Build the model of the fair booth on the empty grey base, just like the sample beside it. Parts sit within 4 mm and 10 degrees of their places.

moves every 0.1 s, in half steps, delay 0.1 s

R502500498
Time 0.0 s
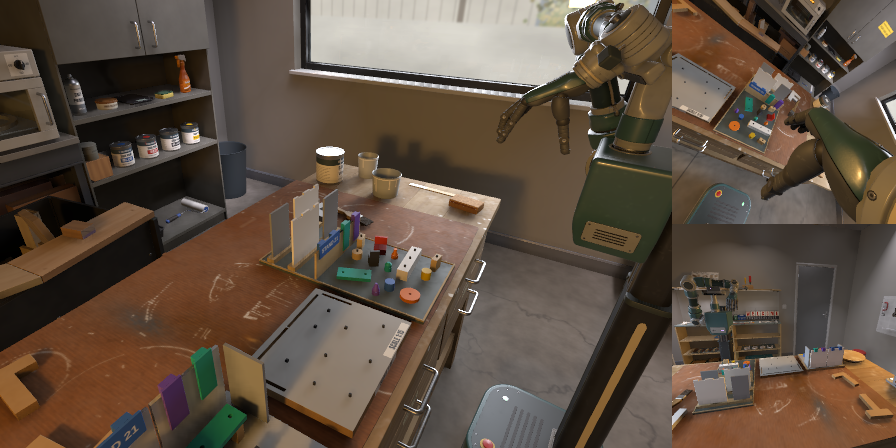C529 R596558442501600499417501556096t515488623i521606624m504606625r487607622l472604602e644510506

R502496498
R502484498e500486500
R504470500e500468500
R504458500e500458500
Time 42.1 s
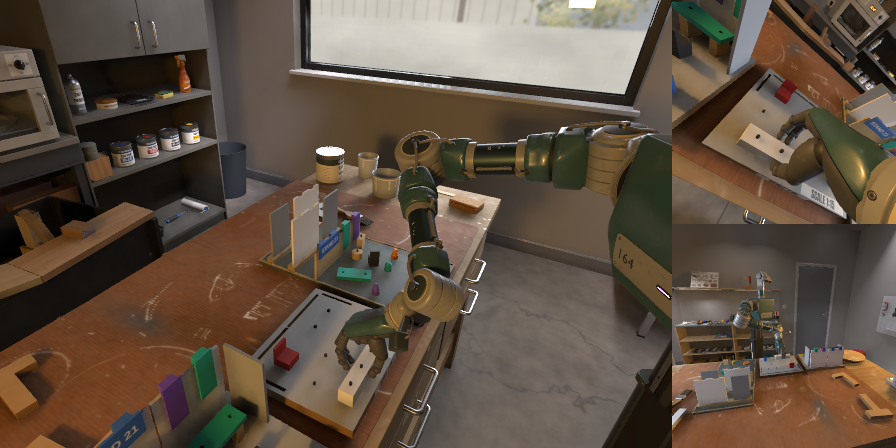C529 R513649383498600496412500547035t515521624i524571625m506571625r490543556l478542551e545572450

Rt500498500i500503500r500498507l500499503
Rr500499504l501499505
R502498498
Rr500500502l501499504
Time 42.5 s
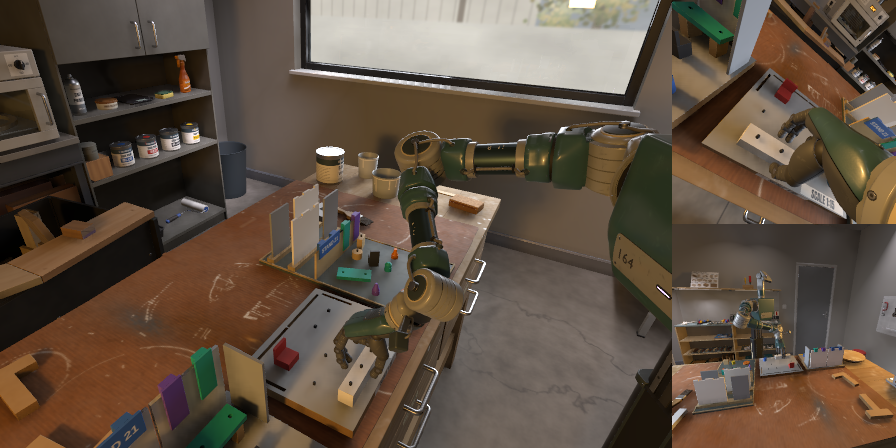C529 R513649383498600496411500547041t515518624i524574625m506575625r490540562l479539557e545572450

R502498498r500500502l500500502
Rr500500502
R502498498r500500502
R502496498
R502484498
R502468500
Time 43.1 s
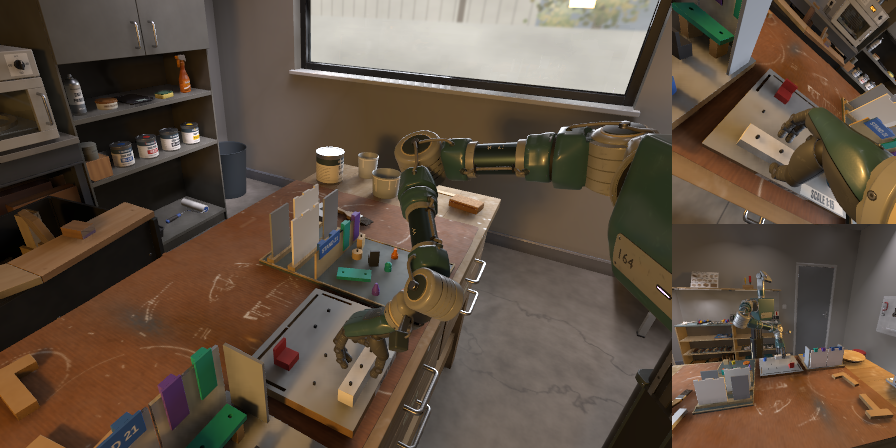C529 R513649383498600496411500547041t515518624i524574625m506575625r490540566l479539559e545572450

R506458522500508500500
R510456551502516500500
R514468577502522498500e537476557
R516484595500528498500e547478563
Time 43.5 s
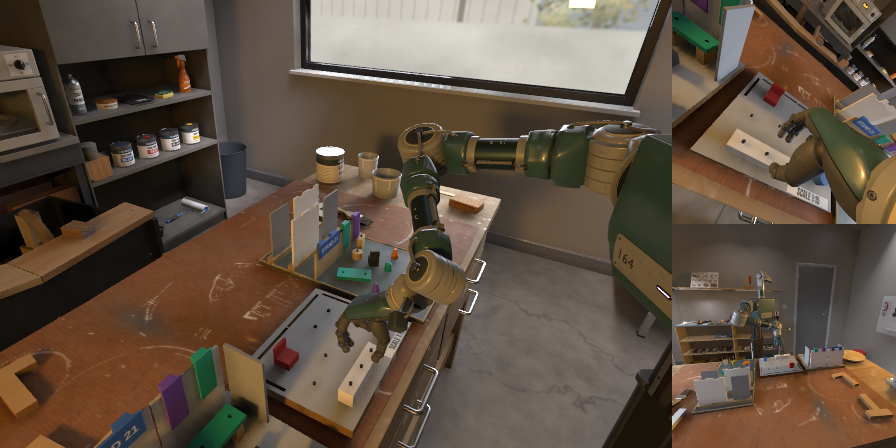C529 R514640390498600497415500553041t515518624i524574625m506575625r490540566l479539559e550567458

R518494603500530500500e555480566
R518496603502530500500
R518496601502530498500
R516498601502532498500
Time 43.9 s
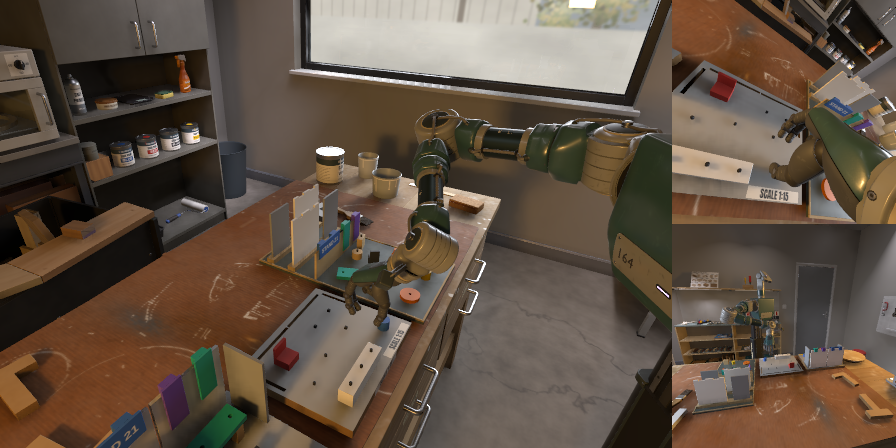C529 R517639413498600498429500570041t515518624i524574625m506575625r490540566l479539559e562564472

R516498603502530498500
R516498603502530500500e570482549
R518496603502530500500
R516496603502530500500
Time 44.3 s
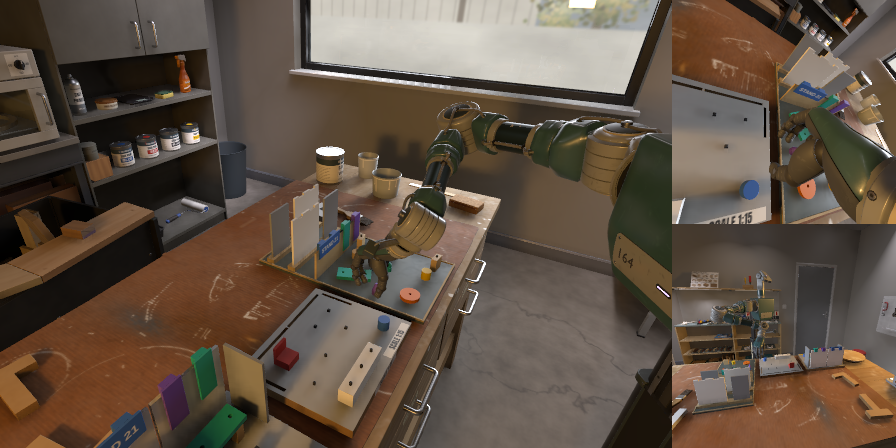C529 R521638435498600498447500585041t515518624i524574625m506575625r490540566l479539559e577561482

R516496603500530498500
R516496603500530498500
R518498603502530500500
R518498601502530500500
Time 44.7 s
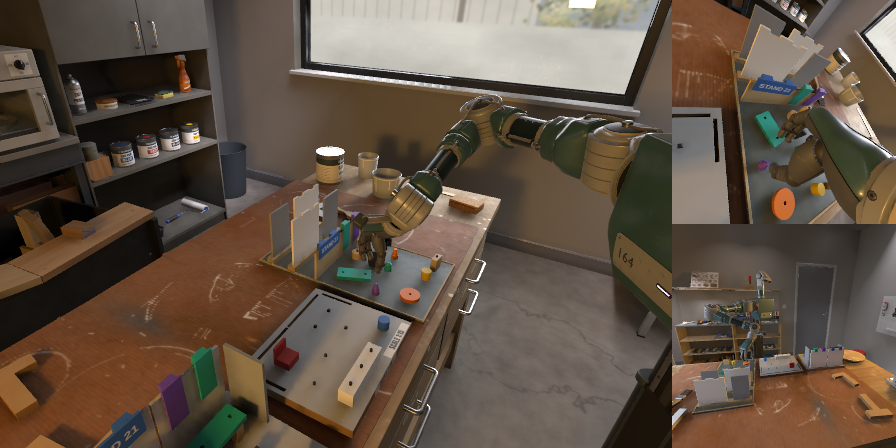C529 R524638458499600499467501594041t515518624i524574625m506575625r490540566l479539559e591559487

R516500597502530500500
R515504593502528498500
R511510569502520498500
R507516540502512500500
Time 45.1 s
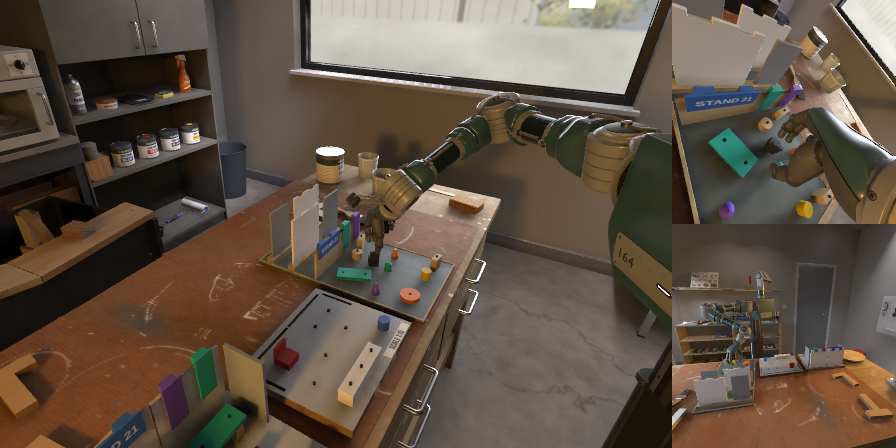C529 R527639479500600500488500599041t515518624i524574625m506575625r490540566l479539559e599558489

R505514518
hold
hold
hold
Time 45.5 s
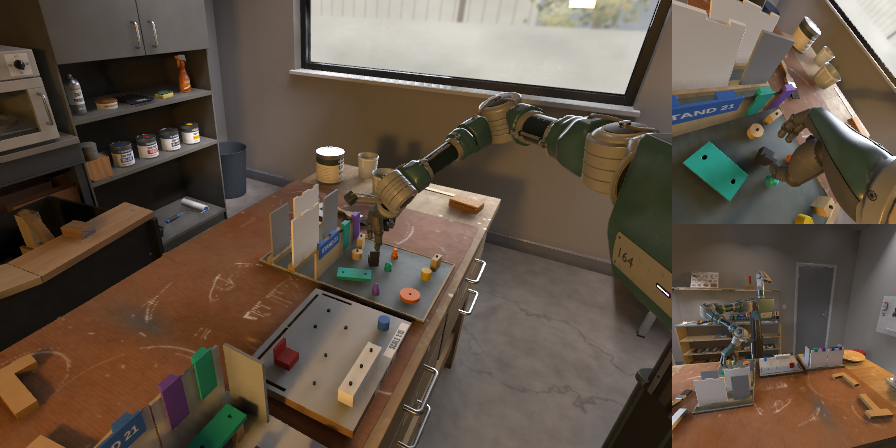C529 R528641483500600500491500600041t515518624i524574625m506575625r490540566l479539559e599559489

R502498498500502500500
hold
hold
R500514498500498500500
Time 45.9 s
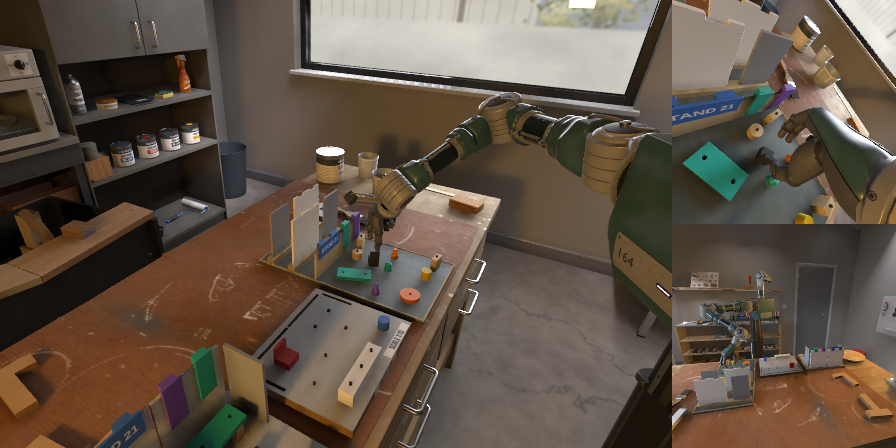C529 R528641483500600500492500600041t515518624i524574625m506575625r490540566l479539559e599559489

R500530498
R500544498e480506496
R502550496e475506494
R502542498
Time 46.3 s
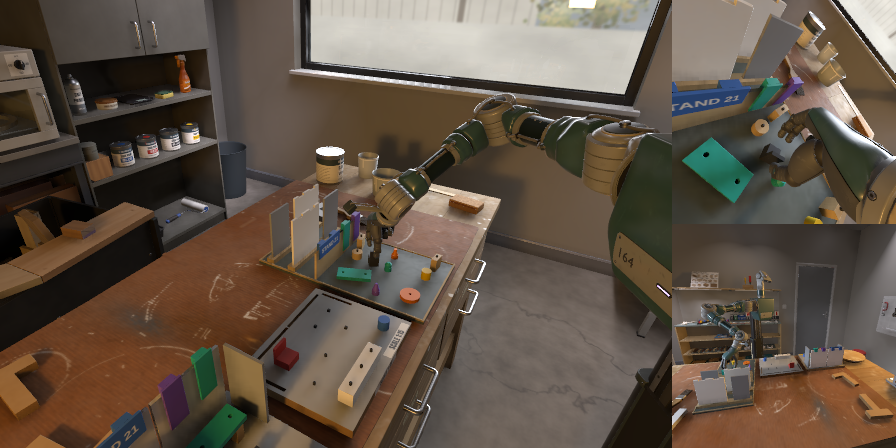C529 R527650483500600500491500600041t515518624i524574625m506575625r490540566l479539559e594560488

R502532498
R502516498
R504504498
hold
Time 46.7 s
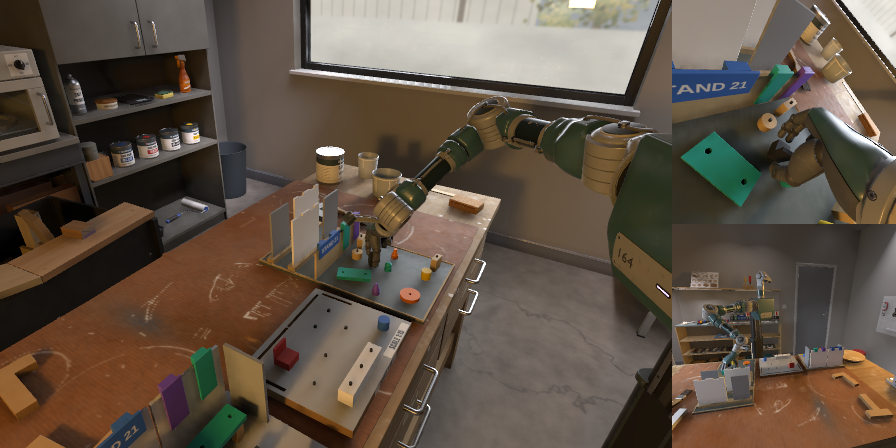C529 R527655483500600500491500600041t515518624i524574625m506575625r490540566l479539559e592561488

R502498498
Rt500503500i500498500m501498500
Rt500508500i500493500m501493500
Rt500505500i500495500m500495500
Rt500505499i499499500m500499500
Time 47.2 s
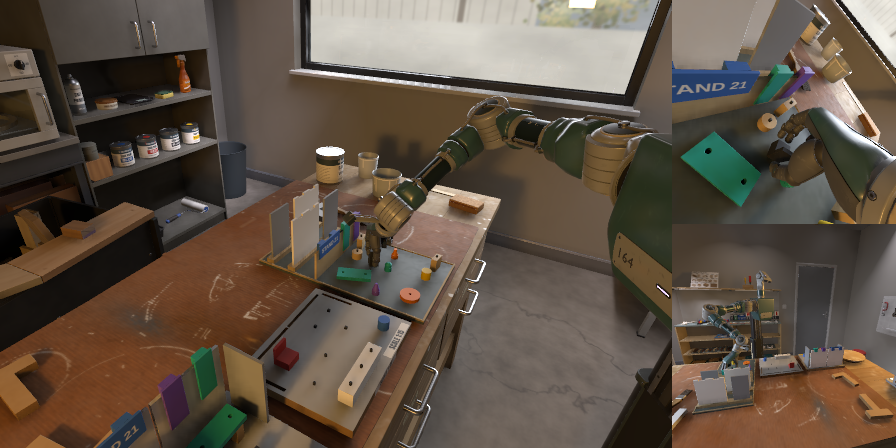C529 R527655483500600500491500600032t515523624i524570625m507571625r490540566l479539559e592561488

Rt499500500i500499500m500499500
Rt499503500i500496500m500496500
hold
Rt500503500i500496500m500496500
Rt500501500i500501500m500501500
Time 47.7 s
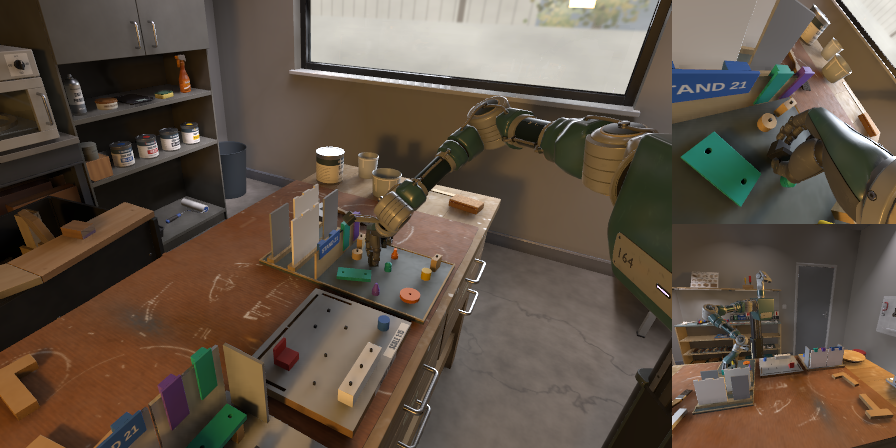C529 R527655483500600500491500600025t515527624i524566625m506566625r490540566l479539559e592561488

Rt501506498i499498499m500498499r500500499l500500499
Rt501512497i499496499m500496498r500500497l501500497
Rt501512497i499494499m500494498
Rr500500497
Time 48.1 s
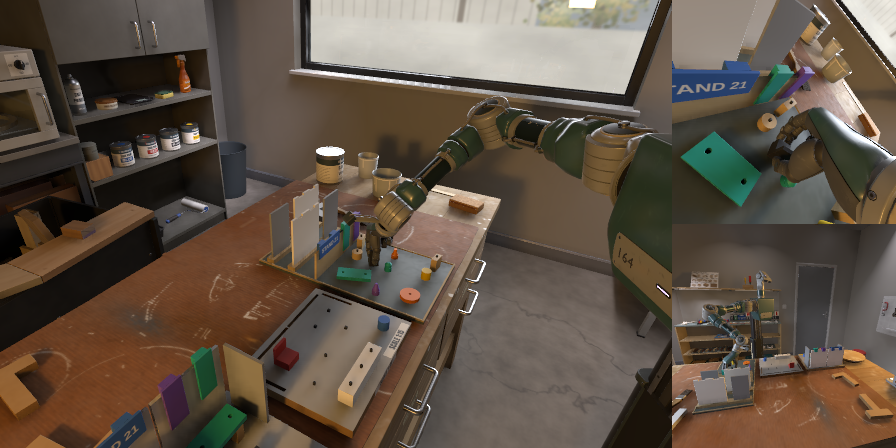C529 R527655483500600500491500600022t515529623i523566625m507566624r490540563l479539557e592561488

Ri499493498m499494498r500500497l500500498
Rt501511497m499494498l500500498
Rr500500497l500500498
Rt501512497r500500497l500501498
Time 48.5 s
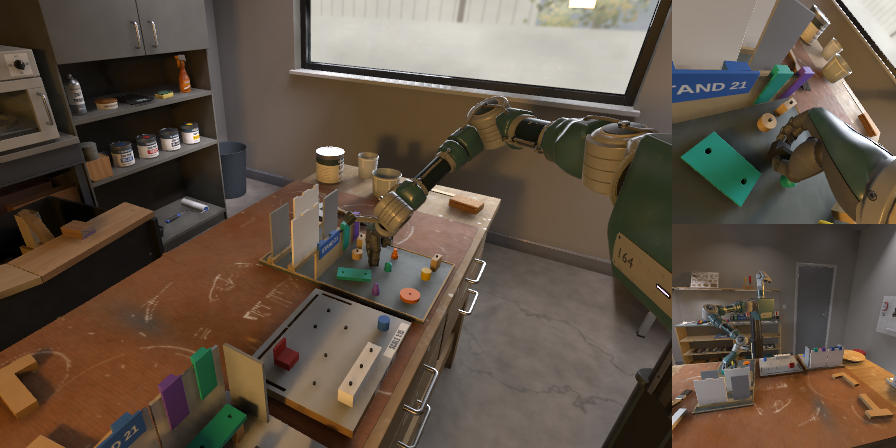C529 R527655483500600500491500600022t515529624i523565625m506565624r491540560l479539555e592561488

R502496498
R502482494500498500500r500501498l500501498
R499466484500494500500
R490458455500482502500
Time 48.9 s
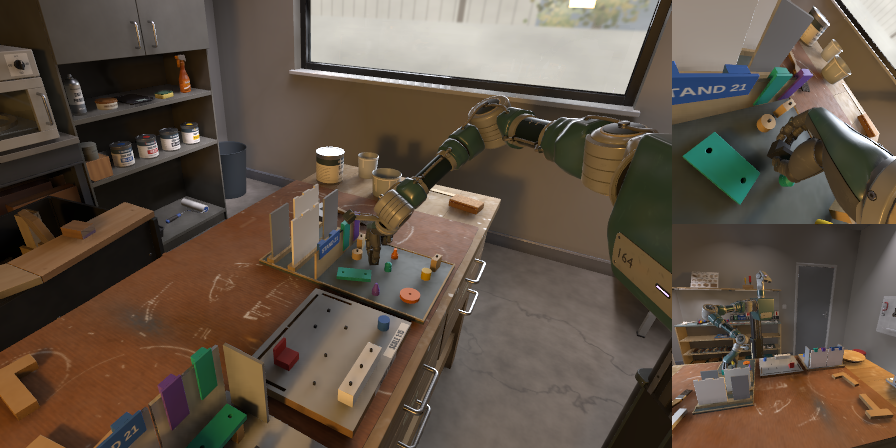C529 R527651482500600500489500599022t515529624i523565625m506565624r491541557l479541552e594560488

R480462425500470502500t500512497r499501499l500501499
R473474406500462500500
R470488396502458500500e457500487
R470494394502456500500i500494499r500501499
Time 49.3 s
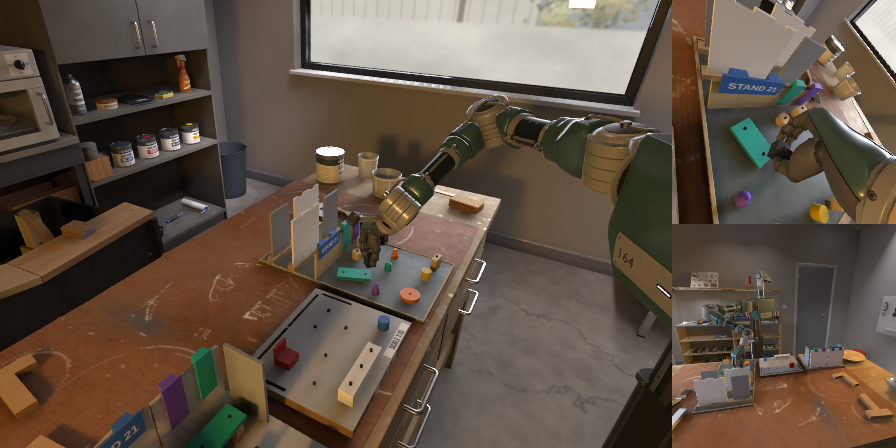C529 R522646466500600500468500595022t514529624i523565625m506565624r490542557l478542552e591560487

R472496394500456500500
R474496396500456500500
R472496396500456502500
R472496394500456502500e445506470
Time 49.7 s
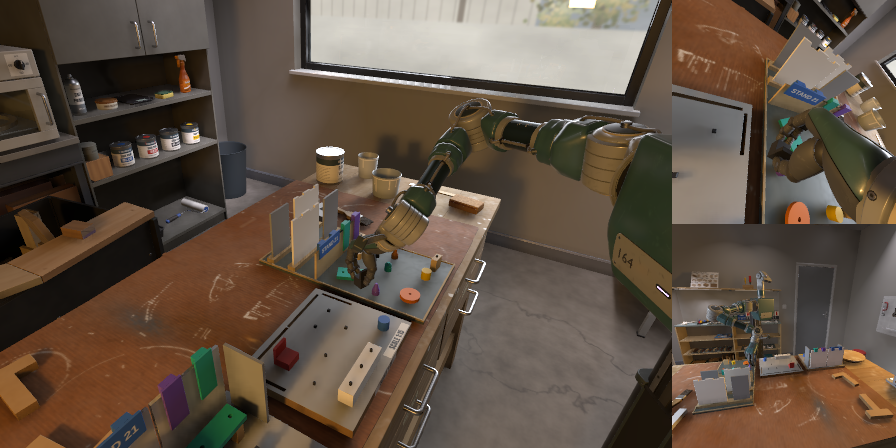C529 R515645441499600501435499576022t514529624i524565625m506566624r490542556l478542551e577563481

R472498394500458502500e441504465
R472500400500460502500e447506466
R475506412500462500500e455510467
R483512435500472500500e468512474
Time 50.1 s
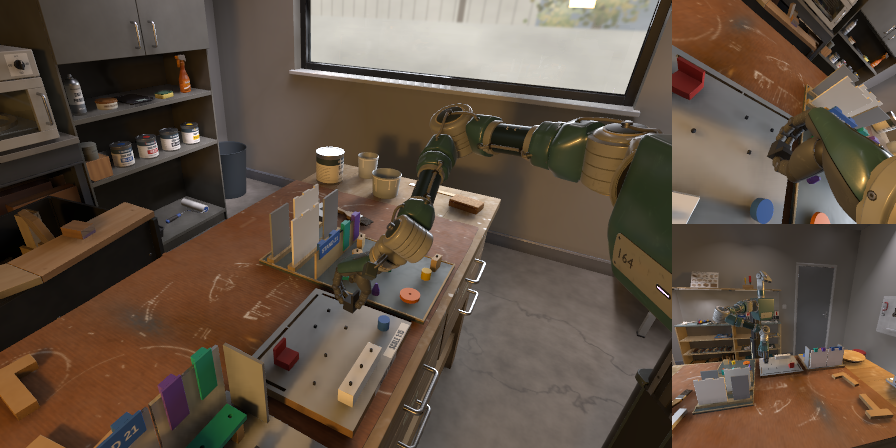C529 R508645420499600501415498553022t514529624i524565625m506566624r490542556l478542551e565564474

R493518462500486500500e481512483
R499512484500494500500e491508491
hold
hold
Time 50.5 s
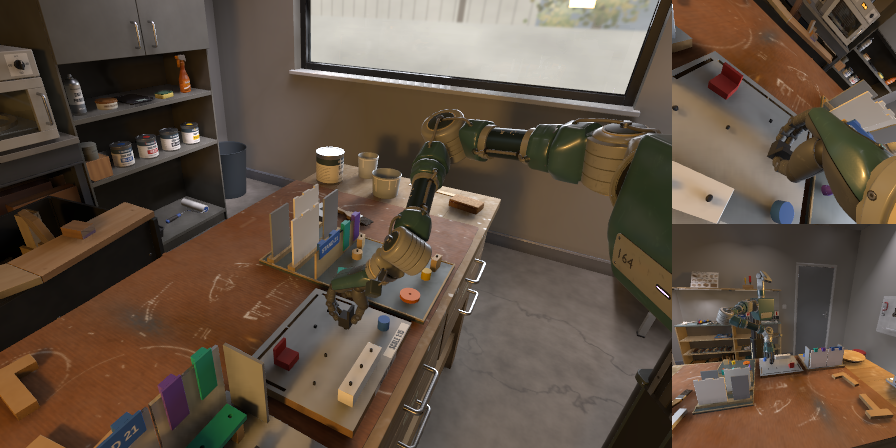C529 R507648415499600501412498547022t514529624i524565625m506566624r490542556l478542551e562566471

hold
hold
R504502498498502502500
R504506498494504504500
R504508498494504502500
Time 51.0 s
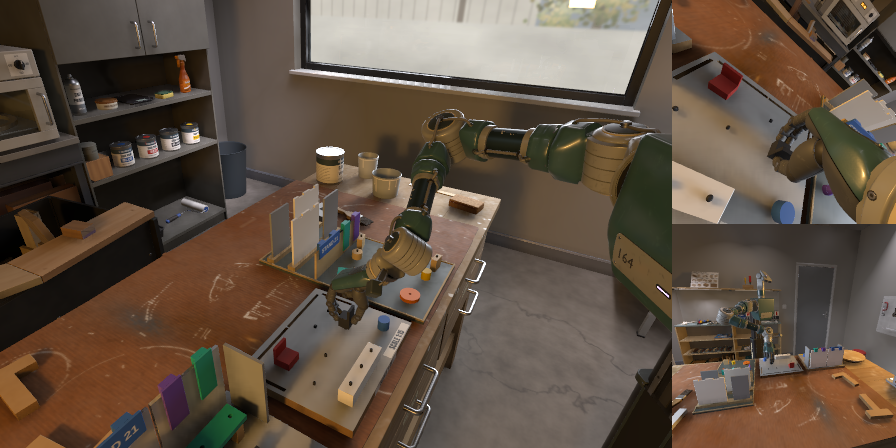C529 R507649415497600500413498548022t514529624i524565625m506566624r490542556l478542551e563566472

R502508498
R502510498
R502510498
R502508498
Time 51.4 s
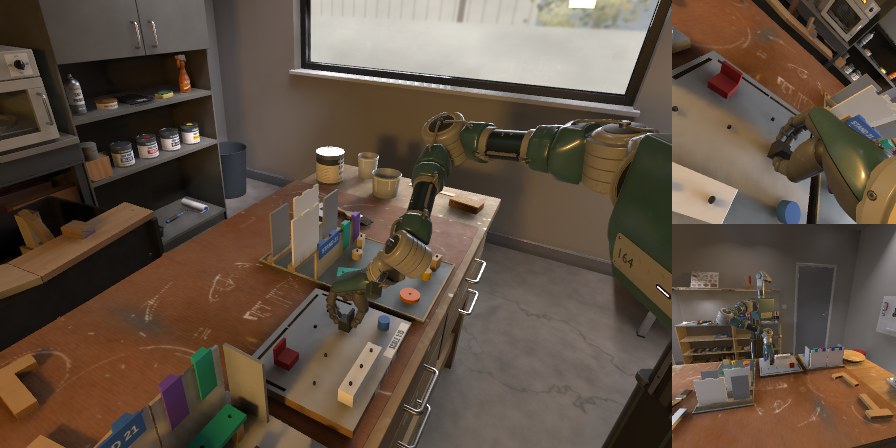C529 R507651415497600498413498549022t514529624i524565625m506566624r490542556l478542551e563567471

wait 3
Rt501506499i500497499m500497500
Rt500501500i500500501m500499500
Rt500499500i500501500m500501500
Rt500499500i500502500m500502500
Rt500498500i500502500m500502500
R502498498t500497500i500503500m500503500
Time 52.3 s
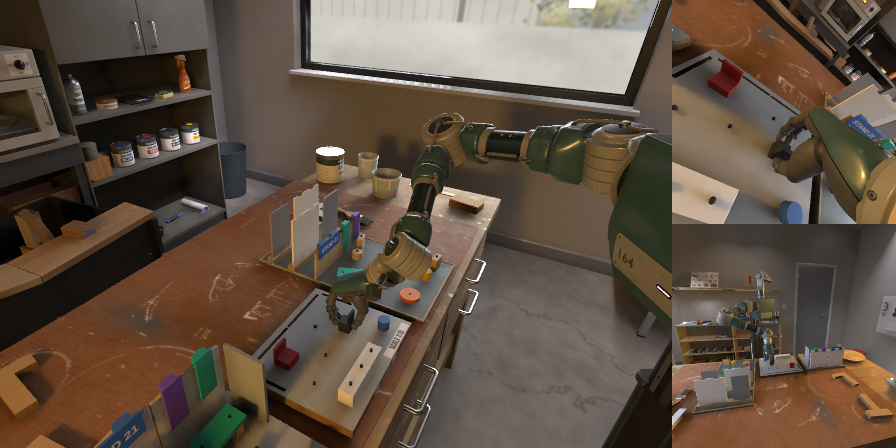C529 R507652415497600498413499549026t514527624i524567626m506567625r490542556l478542551e563568471

Rt501495500i500505500m500505500r500500503l500499501
Rm500504500r500499504l501497503
Rt501497500r500497504l501498505
Rr500499505l500499503
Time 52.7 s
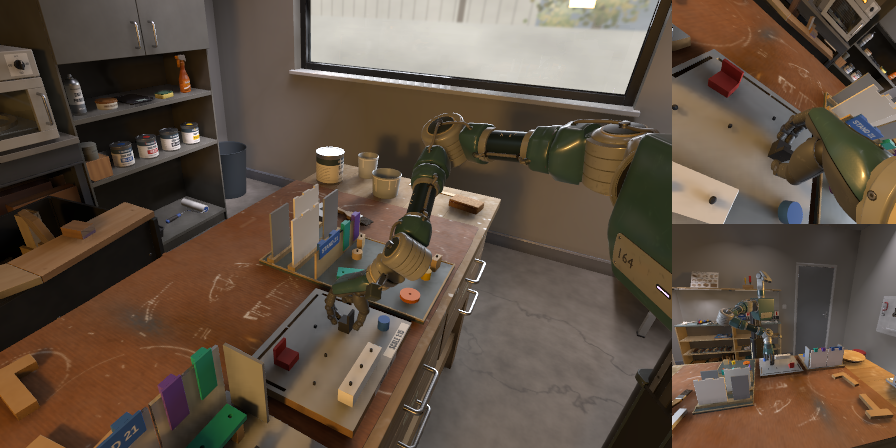C529 R507651415497600498413498549035t515522624i524572626m506572625r490541559l479539553e563568471

Rl500500502
Rr500500504l500500502
Rr500500502
Rr500500502l501500502
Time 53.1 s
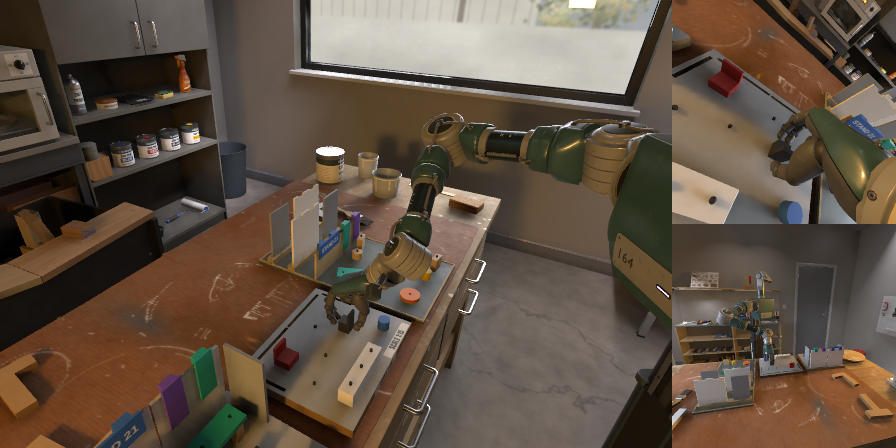C529 R507651415497600498413498549036t515521624i524572626m506572625r490540564l478539557e563568471

R504496500r500500502
Rl500500502
R502490498
R502480496l500500501
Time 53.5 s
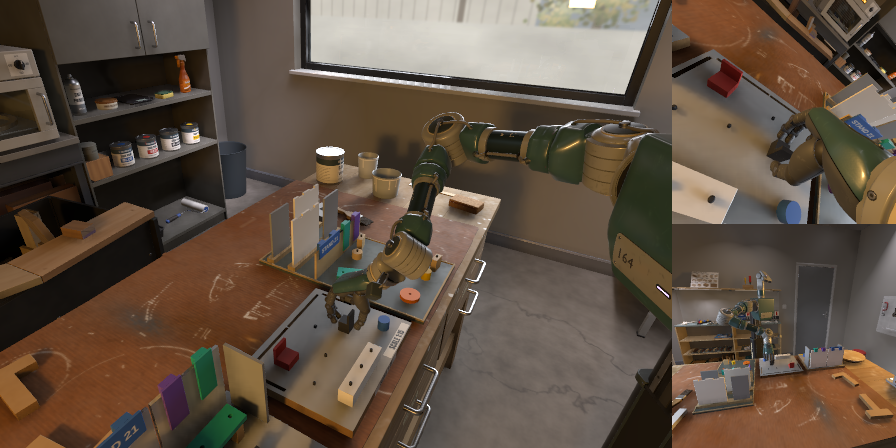C529 R507650415497600498413498549036t515521624i524572626m506572625r490540566l478539559e563567472

R502468498
R502458498e507478509
R502458498e507478509
R502466498e507482509
